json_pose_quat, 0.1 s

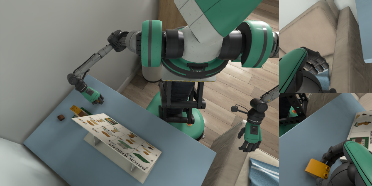R 109 -534 750, 1 -2 -100, 41 91 -2, 26, tips 15 25 124, 24 66 125, 6 66 125, -10 43 56, -22 41 51. L 353 269 814, 16 -3 -99, -98 9 -17, 46, tips 15 -17 124, 21 -77 125, 4 -78 125, -12 -78 122, -27 -80 109. Base. Camera 584 -201 1782, -46 -6 -89, -5 100 -4
{"right": {"position": [0.109, -0.534, 0.750], "rotation": [0.008, 0.207, 0.978, -0.010], "gripper": 0.026, "thumb": [0.015, 0.025, 0.124], "index": [0.024, 0.066, 0.125], "middle": [0.006, 0.066, 0.125], "ring": [-0.010, 0.043, 0.056], "little": [-0.022, 0.041, 0.051]}, "left": {"position": [0.353, 0.269, 0.814], "rotation": [0.051, -0.673, 0.735, -0.067], "gripper": 0.046, "thumb": [0.015, -0.017, 0.124], "index": [0.021, -0.077, 0.125], "middle": [0.004, -0.078, 0.125], "ring": [-0.012, -0.078, 0.122], "little": [-0.027, -0.080, 0.109]}, "base": [0.000, 0.000, 0.000]}

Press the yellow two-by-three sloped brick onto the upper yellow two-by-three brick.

{"right": {"position": [0.109, -0.534, 0.746], "rotation": [0.009, 0.207, 0.978, -0.010], "gripper": 0.011, "thumb": [0.018, 0.054, 0.114], "index": [0.022, 0.051, 0.120], "middle": [0.006, 0.051, 0.118], "ring": [-0.011, 0.042, 0.056], "little": [-0.021, 0.041, 0.051]}, "left": {"thumb": [0.015, -0.016, 0.124], "index": [0.021, -0.078, 0.125]}}
